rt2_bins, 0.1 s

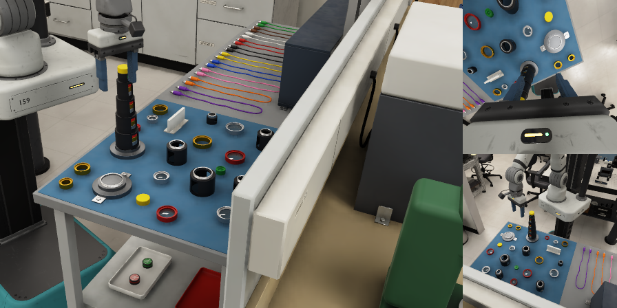R 480 36 231, 0 -1 -100, -2 -100 1, 65. Base. Camera 1400 -607 732, -56 64 -52, 72 69 6

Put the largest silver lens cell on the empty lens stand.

0 130 145 119 128 128 128 103 128 128 128
